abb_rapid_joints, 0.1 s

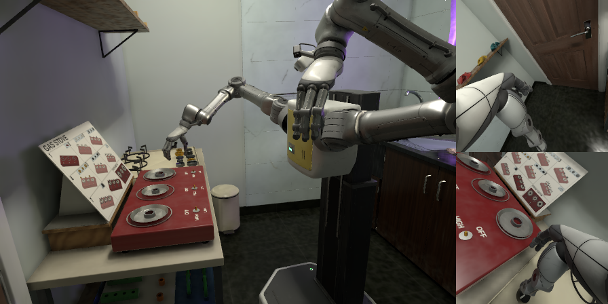R joints 94 93 -106 124 70 -35 42, 601 -369 126, 0 0 -100, 94 35 0, 78, tips 11 5 134, 25 99 136, 7 99 135, -11 43 71. L joints 110 120 -63 117 -88 111 -120, 342 480 407, 0 0 -100, -71 -70 0, 104, tips 9 10 133, 25 -112 135, 6 -113 135, -11 -113 131. Torso joints 656. Base. Camera 643 1016 535, -21 -94 -28, -97 23 -4
T_ROB_R: MoveAbsJ [93.9,92.9,-106.3,123.9,69.8,-34.9,41.8], vmax, fine, tool0;
T_ROB_R: g_MoveTo 77.9;
T_ROB_R: Set_thumb [11.0,4.6,134.0];
T_ROB_R: Set_index [25.4,98.6,135.8];
T_ROB_R: Set_middle [6.6,98.8,135.4];
T_ROB_R: Set_ring [-10.8,43.4,70.9];
T_ROB_L: MoveAbsJ [110.0,120.0,-62.5,117.0,-88.5,111.0,-120.4], vmax, fine, tool0;
T_ROB_L: g_MoveTo 103.7;
T_ROB_L: Set_thumb [8.8,9.9,133.1];
T_ROB_L: Set_index [24.9,-112.5,134.8];
T_ROB_L: Set_middle [6.5,-112.6,135.3];
T_ROB_L: Set_ring [-11.4,-113.2,131.3];
Set_torso [656.4];
Set_base [0.0,0.0,0.0];

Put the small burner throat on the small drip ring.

T_ROB_R: MoveAbsJ [92.1,97.7,-108.0,125.2,76.6,-30.1,27.0], vmax, fine, tool0;
T_ROB_R: g_MoveTo 59.9;
T_ROB_R: Set_thumb [13.1,15.2,134.0];
T_ROB_R: Set_index [25.4,88.5,135.7];
T_ROB_R: Set_middle [6.6,87.8,135.4];
T_ROB_R: Set_ring [-10.8,43.5,70.8];
T_ROB_L: MoveAbsJ [110.0,120.0,-62.6,117.0,-88.5,111.0,-120.3], vmax, fine, tool0;
Set_base [-0.1,-0.2,0.0];
